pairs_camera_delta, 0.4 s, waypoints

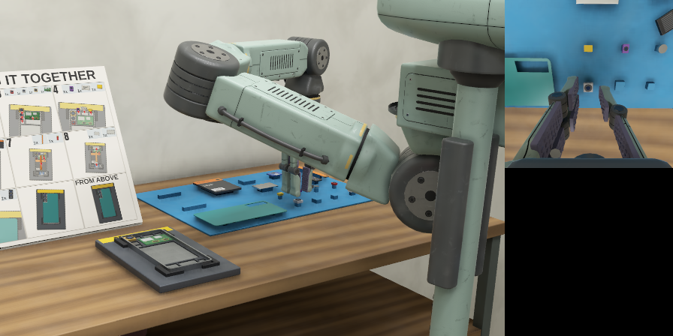R 90 30 1554, -3 96 26, 80 -13 59, 26. Base. Camera 477, 3 -97 -26

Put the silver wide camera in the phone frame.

position x=-1 y=+20 z=+4 | base forward=+0 left=+0 turn_left=+0.0
